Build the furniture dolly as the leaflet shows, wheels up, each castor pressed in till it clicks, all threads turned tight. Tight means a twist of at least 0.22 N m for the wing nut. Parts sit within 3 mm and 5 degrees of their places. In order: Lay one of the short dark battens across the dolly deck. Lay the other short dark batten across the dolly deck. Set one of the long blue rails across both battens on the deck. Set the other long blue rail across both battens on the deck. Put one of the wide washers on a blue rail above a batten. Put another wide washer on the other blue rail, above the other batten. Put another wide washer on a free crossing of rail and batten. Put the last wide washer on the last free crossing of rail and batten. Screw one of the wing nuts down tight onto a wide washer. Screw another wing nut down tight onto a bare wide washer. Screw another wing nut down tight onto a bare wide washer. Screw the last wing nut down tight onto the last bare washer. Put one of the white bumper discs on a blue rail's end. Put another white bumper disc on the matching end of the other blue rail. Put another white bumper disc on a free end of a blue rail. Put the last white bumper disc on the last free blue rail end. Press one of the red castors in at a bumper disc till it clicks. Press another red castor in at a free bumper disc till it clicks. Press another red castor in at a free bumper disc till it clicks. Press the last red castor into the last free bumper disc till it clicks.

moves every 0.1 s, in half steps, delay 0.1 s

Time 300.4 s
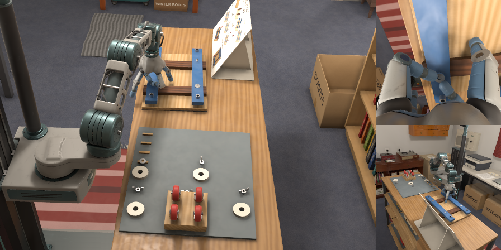C542 R472818663498600498561499421014t500484627i598500655m500517627r402500656e454736597

R500502500
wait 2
R500508500t500501499m500498498
R500512500t500501500m500501500
R500512500t500498500m500502500
Rt500495500m500505500
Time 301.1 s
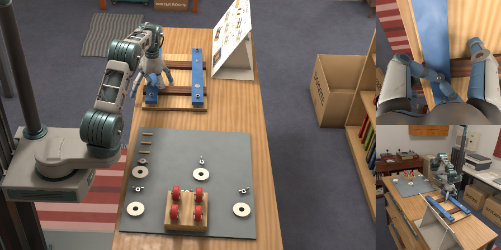C542 R472819663498600498561499421014t500484627i598500655m500517627r402500656e454737598

R500504500t500493500i508500496m500506500r493500496
Ri517500491r485500491
Rt500497500i518500489r483500490
Ri515500490r484500489
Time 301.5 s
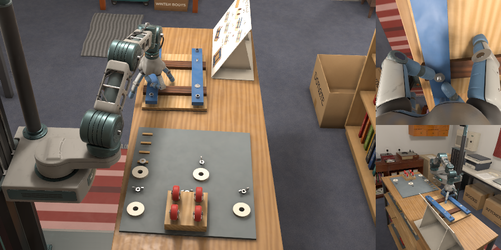C542 R472820663498600498561499421027t500477627i612500648m500523627r389500649e454737598

Ri509500493m500501501r488500491
Ri506500495r492500493
R501500498i505500495
R501486498i504500496
